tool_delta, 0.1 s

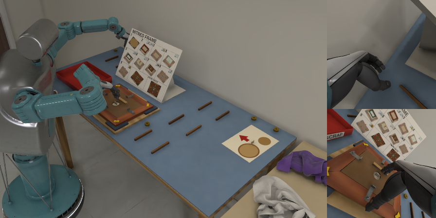R -286 899 1329, 0 100 -1, 78 1 62, 96, tips 15 -13 123, 24 105 124, 7 107 125. L -204 900 1902, 0 100 0, -90 0 -43, 38, tips 15 -20 124, 24 -73 125, 6 -73 125. Base. Camera 973, 0 58 81, 100 0 0

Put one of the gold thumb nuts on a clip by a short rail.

R500500500t500500500i500500500m500500500 L500500500500500500501t500500500i500500500m500501500 B499504510
